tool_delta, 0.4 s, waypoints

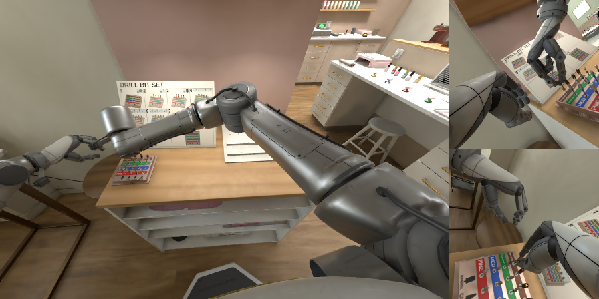R -404 446 429, -5 100 5, -75 -7 66, 0, tips 17 40 135, 17 61 136, 7 47 74, -10 45 65. L -516 440 423, 21 82 53, -30 57 -76, 15, tips 16 -35 134, 24 -66 136, 6 -66 135, -11 -67 131. Base. Head -14 45. Camera 516, 0 71 71, 100 0 0

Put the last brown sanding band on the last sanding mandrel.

R500499510t500505499i501495498m500500500r500500500 L500500500500500500499t500501501i500500500m500500501r500499500 B500500500 E501500
